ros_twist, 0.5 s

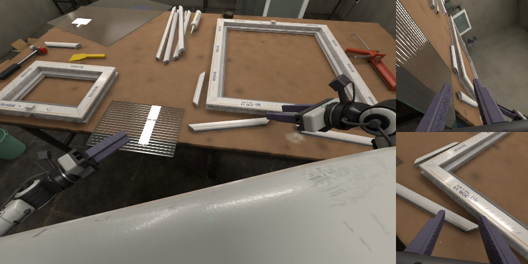R 406 -369 126, 69 18 -71, 25 -97 0, 64. L 447 181 88, 56 -82 -9, -16 -21 96, 42. Base. Head -13 58. Camera 137 -15 544, 51 -12 -85, -22 -97 0

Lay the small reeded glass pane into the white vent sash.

right_twist: {linear: {x: 0.000, y: 0.000, z: 0.000}, angular: {x: 0.00, y: 0.00, z: 0.00}}
right_gripper: {position: 0.064}
left_twist: {linear: {x: -0.052, y: 0.043, z: -0.130}, angular: {x: -0.43, y: 0.15, z: 0.94}}
left_gripper: {position: 0.042}
cmd_vel: {linear: {x: 0.000, y: 0.000}, angular: {z: 0.000}}
head: {pan: 0.00, tilt: 0.00}
